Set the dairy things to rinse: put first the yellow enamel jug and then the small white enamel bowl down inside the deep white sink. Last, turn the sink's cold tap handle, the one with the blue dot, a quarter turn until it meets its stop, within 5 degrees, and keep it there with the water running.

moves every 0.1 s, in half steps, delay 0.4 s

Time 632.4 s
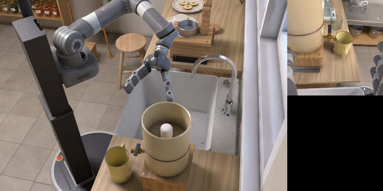C544 R494717484468549418406492532152t500408676i530590678m500590678r470590678e470688628

hold
R502508494504498498500
R503522484511494496500
R503536474519492493500
R503548468525488489500
R500552466529486487500
R494552466530484489500
R490548465530484489500
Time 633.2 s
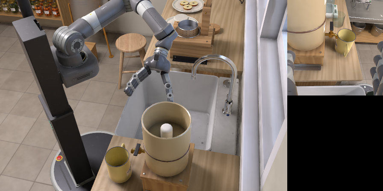C544 R495721482472554421405492529152t500408676i530590678m500590678r470590678e470685626

R480544468530482491500
R469540469529480493500e481384398
R456534466529480493500e474396393
R444528464525478495500e467404387
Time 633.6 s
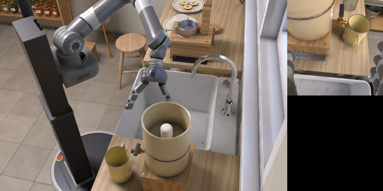C544 R495733474484572432402495517152t500408676i530590678m500590678r470590678e473666615

R429522460521476497500e451404381
R421514458515478497500e435408378
R416506454510478498500e420418384
R417498452504478498500
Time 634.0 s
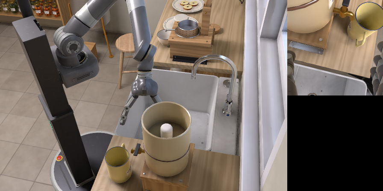C544 R487742467497585448400498502152t500408676i530590678m500590678r470590678e470643593

R420494452497482497500
R429492457494484498500
R447490467493488499500
R468492476493492499500
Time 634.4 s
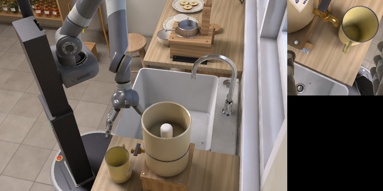C544 R470745458507590457401500484152t500408676i530590678m500590678r470590678e456623567

R486496489
hold
hold
R503522490500500500500t500501500i500499500m500499500r500499500e509506474
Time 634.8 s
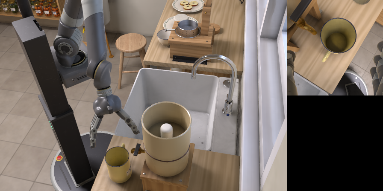C544 R456743449513588454404500473152t500408676i530590678m500590678r470590678e437613551

R506542477500498500500t500510500i500490500m500490500r500490500e515514447
R507552470500498500500t500512500i500488500m500488500r500488500e513518438
R507552472500496500500t500511499i500489499m500489499r500489499e511522436
R506550474t500508499i500490499m500490499r500490499e508522437
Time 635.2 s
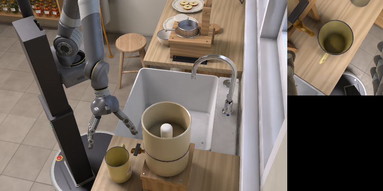C544 R455743448514587453404500472152t500408676i530590678m500590678r470590678e434612549

R506548474t500507500i500491500m500491500r500491500e516526446
R508548475500498497500t500506500i500495500m500495500r500495500
R509548476t500503500i500499500m500499500r500499500
R508542478t500502501i500496500m500496500r500496500
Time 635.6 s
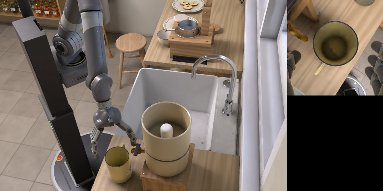C544 R457755442514587454405499470134t500420676i530577678m500577678r470577678e438616536

R507534482t500500499i500498500m500498500r500498500
R502520491t500504499
Rt500508500i500496500m500496500r500496500
Rt500515501i500492501m500492501r500492501
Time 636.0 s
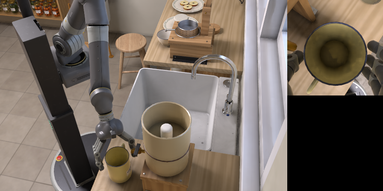C544 R458766436515587454405500469122t500426676i530570678m500570678r470570678e445624527

Rt500501500i500501500m500501500r500501500
Rt500501500i500496500m500496500r500496500
Rt500506499i500489499m500489499r500489499
Ri500489500m500489500r500489500
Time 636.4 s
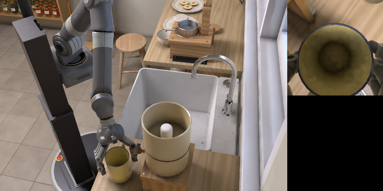C544 R459769434516587454405500469113t500430676i530567678m500567678r470567678e451629524

Rt500510499i500488500m500488500r500488500
Rt500499500i500488500m500501500r500488500
Rt500495500i500488500m500501500r500488500
Rt500502500i500501500m500497500r500501500
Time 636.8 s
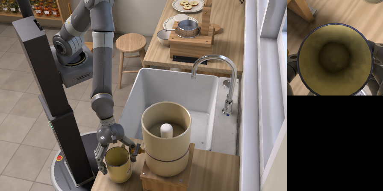C544 R459769434516587454405500469099t500436676i530558678m500558678r470558678e452629524

Rt500514500i500501500m500493500r500501500
Rt500523500i500498500m500489500r500499500
Rt500521499i500494499r500492499
R500496500t500521499i500488499m500485499r500487499
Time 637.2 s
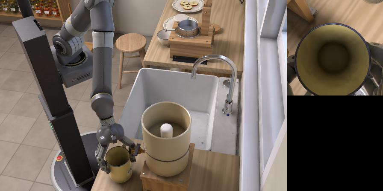C544 R459769434516587454405500469099t500435676i530547678m500557678r470547678e452629524

R494488501m500484499
R489476507
R485466518
R485462527
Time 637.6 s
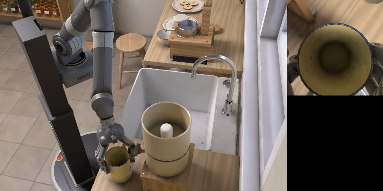C544 R459769434515587454405500469092t500441676i530550678m500556678r470549678e452629524

R490470525
R495482519
R497492510
hold
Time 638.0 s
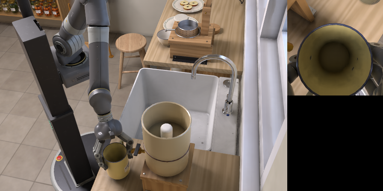C544 R457764437515587454405500469092t500441676i530549678m500555678r470549678e447625527

hold
R502500504
R508498525500498500500
R514496548500496500500
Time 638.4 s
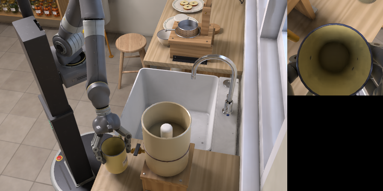C544 R455760440516587454405500469092t500441676i530549678m500555678r470549678e442620531

R524496572500492500500
R529498587500492500500
R534498591500492500500e505488566
R535498589500490500500e500488562
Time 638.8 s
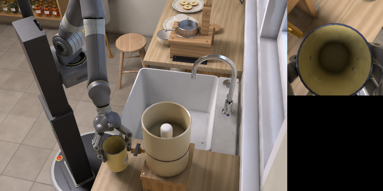C544 R457760444516587454405500468092t500441676i530549678m500555678r470549678e442620532

R541498586502490501500e502492564
R552500585502488501500e503496562
R562502585500488500500e503500559
R563504584500486500500e504502558
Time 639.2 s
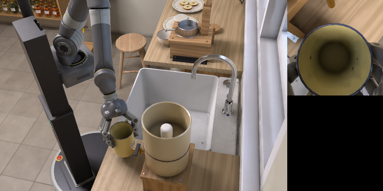C544 R464760463519587455408500462092t500441676i530549678m500555678r470549678e444617546

R563504581500484500500e502504554
R562506582500484500500e502504551
R562508582500484500500e503506549
R563510584501482498500e506510546
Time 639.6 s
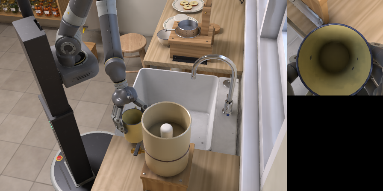C544 R476760481523587457411500454092t500441676i530549678m500555678r470549678e445616560

R561520580501478498500e517518545
R558534574500476500500e534532547
R555552559500478500500e555550546
R552570543501480498500e574570543
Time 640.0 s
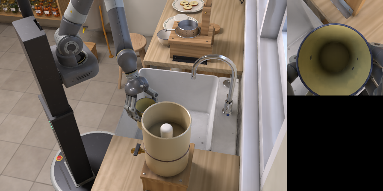C544 R490762500528587459418500443092t500441676i530549678m500555678r470549678e446617573

R544584526503480500500
R532594511502482501500
R524598502501486498500
R520600498501488498500
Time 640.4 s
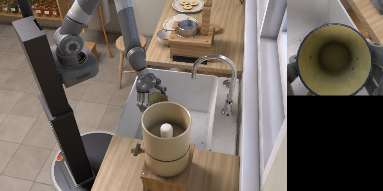C544 R503771514534587464428499430091t500441676i530549678m500555678r470549678e455625584

R517600496500488500500e566616511
R516600493500486500500e557616503
R516600493500488497500e547616503
R515602494500490497500e538614498
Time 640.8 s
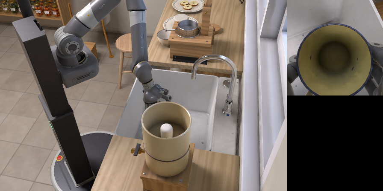C544 R511793517538587470437500422091t500441676i530549678m500555678r470548678e474647592

R514600496500492500500
R514600496500494500500
R511602496
R509602495500498500500
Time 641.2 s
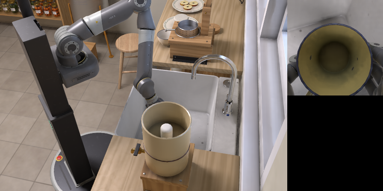C544 R515816516541587473445500417091t500441676i530549678m500555678r470548678e486672593

R509592495e503588490
R505580497e499578489
R503560497e498558490
R500538497e497540495
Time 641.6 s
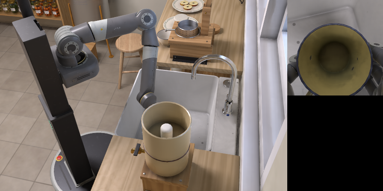C544 R518839516541588475448500414091t500441676i530549678m500555678r470548678e491697593

R501518498e498520496
Re500506497
hold
R500500500
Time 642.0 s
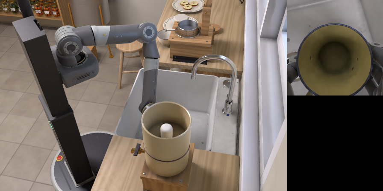C544 R519856516541588475449500414091t500441676i530549678m500555678r470548678e491714590

R500502500t500519499i500491499m500486499r500490499
Rt500508500i500496500m500494500r500495500
Rt500499500i500501500m500501500r500501500
Rt500498500i500502500m500502500r500502500
R500500500t500498500i500503500m500503500r500503500
Rt500497500i500504500m500504500r500504500
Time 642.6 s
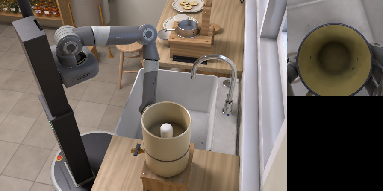C544 R519857515542588475449500414093t500440676i530550678m500556678r470549678e491716590

Rt500491500i500515500m500509500r500515500
Rt500487500i500516500m500510500r500517500
Rt500493500
Rt500498500
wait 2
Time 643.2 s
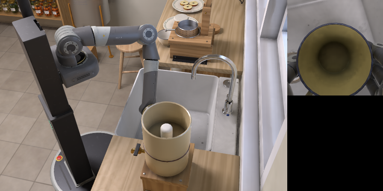C544 R519857515542588475449500414106t500434676i530560679m500563678r470559679e491716590

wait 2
R493478505t500498500i500502500m500502500r500502500
R485454508t500490500i500510500m500510500r500510500
R480430512t500483500i500513500m500518500r500513500e499440520
R476416516t500481500i500520499m500518500r500520499e496424523
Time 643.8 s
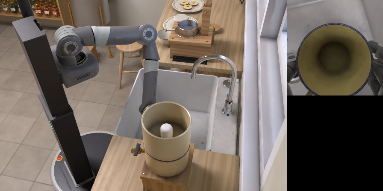C544 R519857515542587475449500414115t500430676i530568678m500568678r470568678e491716590

R475410524
R476408529498500499500m500505500r500508500e483412533
R475408539t500497499m500502500
R477408546
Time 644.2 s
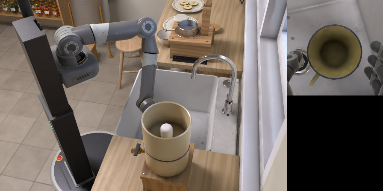C544 R516845518542587475449500414141t500418676i530579679m500582678r470579679e491708594

R479408553
R481410557500502500500e441408555
R480414562t500499500e422428578
R480416564498500499500e409434585
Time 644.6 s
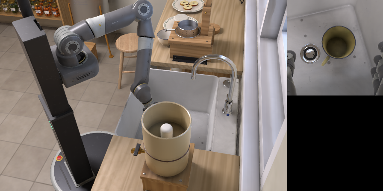C544 R510825525542587474449500414152t500409676i530591677m500590678r470591678e487689601

R482418571e400430570
R489422576e392428561
R495430581498502499500e384434555
R497436588e385432535
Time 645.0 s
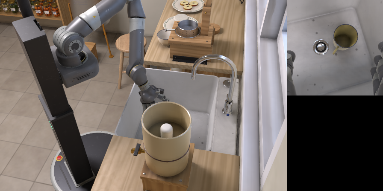C544 R506805538542587474448500415152t500407676i530591677m500591678r470591678e474669615

R491440592e387430518
R486442592e390432505
R479446591e394432490
R473446592
